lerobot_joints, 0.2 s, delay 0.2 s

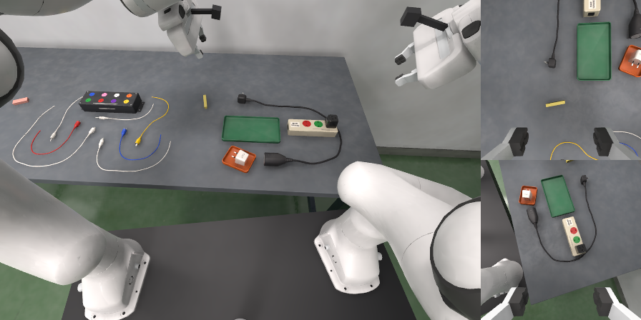R joints -29 -54 -4 149 28 88 81, 331 -424 342, 25 47 -85, 90 -43 3, 68. L joints 31 5 -6 109 26 58 93, 598 52 276, 2 -40 -91, -99 14 -8, 68. Camera -93 -7 652, 55 -5 -83, -9 -100 0
{"right_j1.pos": -29.4, "right_j2.pos": -53.8, "right_j3.pos": -4.3, "right_j4.pos": 149.0, "right_j5.pos": 28.4, "right_j6.pos": 87.6, "right_j7.pos": 80.9, "right_grip.pos": 85, "left_j1.pos": 30.7, "left_j2.pos": 4.7, "left_j3.pos": -6.1, "left_j4.pos": 108.5, "left_j5.pos": 25.6, "left_j6.pos": 58.0, "left_j7.pos": 93.3, "left_grip.pos": 85}

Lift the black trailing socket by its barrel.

{"right_j1.pos": -24.9, "right_j2.pos": -63.4, "right_j3.pos": 6.0, "right_j4.pos": 159.2, "right_j5.pos": 33.6, "right_j6.pos": 83.5, "right_j7.pos": 84.8, "right_grip.pos": 85, "left_j1.pos": 32.6, "left_j2.pos": -4.7, "left_j3.pos": -3.6, "left_j4.pos": 120.1, "left_j5.pos": 21.0, "left_j6.pos": 56.6, "left_j7.pos": 94.2, "left_grip.pos": 85}
